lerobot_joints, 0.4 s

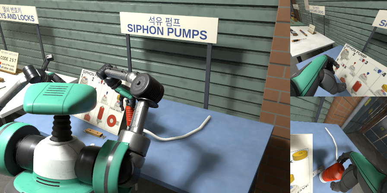R joints 148 8 -117 79 109 -110 135, 549 -68 163, 0 0 -100, 17 -99 0, 65, tips 14 7 124, 24 87 125, 7 86 126, -10 40 63, -21 39 58. L joints 81 71 -21 130 -114 94 -76, 520 255 262, 50 -50 -71, -70 -71 0, 34, tips 15 -13 125, 15 -81 126, 6 -43 74, -10 -40 66, -21 -39 59. Torso joints 120. Base. Camera -511 -525 786, 85 30 -44, 32 -95 -4
{"right_j1.pos": 148.5, "right_j2.pos": 7.5, "right_j3.pos": -117.4, "right_j4.pos": 78.7, "right_j5.pos": 109.3, "right_j6.pos": -109.6, "right_j7.pos": 135.4, "right_grip.pos": 67, "right_thumb_x.pos": 14.3, "right_thumb_y.pos": 7.0, "right_thumb_z.pos": 124.1, "right_index_x.pos": 23.7, "right_index_y.pos": 86.9, "right_index_z.pos": 125.1, "right_middle_x.pos": 6.6, "right_middle_y.pos": 86.4, "right_middle_z.pos": 125.5, "right_ring_x.pos": -10.1, "right_ring_y.pos": 39.9, "right_ring_z.pos": 63.5, "right_little_x.pos": -21.4, "right_little_y.pos": 39.2, "right_little_z.pos": 58.1, "left_j1.pos": 80.7, "left_j2.pos": 71.0, "left_j3.pos": -21.0, "left_j4.pos": 130.0, "left_j5.pos": -113.8, "left_j6.pos": 94.0, "left_j7.pos": -75.6, "left_grip.pos": 35, "left_thumb_x.pos": 15.3, "left_thumb_y.pos": -13.3, "left_thumb_z.pos": 124.7, "left_index_x.pos": 15.4, "left_index_y.pos": -80.7, "left_index_z.pos": 125.8, "left_middle_x.pos": 6.2, "left_middle_y.pos": -43.2, "left_middle_z.pos": 74.3, "left_ring_x.pos": -9.6, "left_ring_y.pos": -40.2, "left_ring_z.pos": 65.6, "left_little_x.pos": -21.3, "left_little_y.pos": -39.3, "left_little_z.pos": 59.3, "t1.pos": 120.2, "forward.pos": 0.0, "left.pos": 0.0, "turn_left.pos": 0.0}

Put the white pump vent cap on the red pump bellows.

{"right_j1.pos": 152.2, "right_j2.pos": 5.9, "right_j3.pos": -116.4, "right_j4.pos": 73.5, "right_j5.pos": 111.0, "right_j6.pos": -113.5, "right_j7.pos": 130.6, "right_grip.pos": 51, "right_thumb_x.pos": 14.7, "right_thumb_y.pos": 18.0, "right_thumb_z.pos": 124.1, "right_index_x.pos": 23.7, "right_index_y.pos": 76.6, "right_index_z.pos": 125.2, "right_middle_x.pos": 6.6, "right_middle_y.pos": 76.4, "right_middle_z.pos": 125.5, "right_ring_x.pos": -10.0, "right_ring_y.pos": 40.0, "right_ring_z.pos": 66.5, "right_little_x.pos": -21.4, "right_little_y.pos": 39.0, "right_little_z.pos": 59.8, "left_j1.pos": 81.0, "left_j2.pos": 71.0, "left_j3.pos": -21.0, "left_j4.pos": 129.9, "left_j5.pos": -113.7, "left_j6.pos": 94.2, "left_j7.pos": -75.7, "left_grip.pos": 35, "left_thumb_x.pos": 15.4, "left_thumb_y.pos": -13.4, "left_thumb_z.pos": 124.7, "left_index_x.pos": 15.4, "left_index_y.pos": -80.9, "left_index_z.pos": 125.8, "left_middle_x.pos": 6.2, "left_middle_y.pos": -43.2, "left_middle_z.pos": 74.4, "left_ring_x.pos": -9.6, "left_ring_y.pos": -40.3, "left_ring_z.pos": 65.0, "left_little_x.pos": -20.8, "left_little_y.pos": -38.9, "left_little_z.pos": 59.7, "t1.pos": 119.3, "forward.pos": 0.0, "left.pos": -0.1, "turn_left.pos": 0.0}
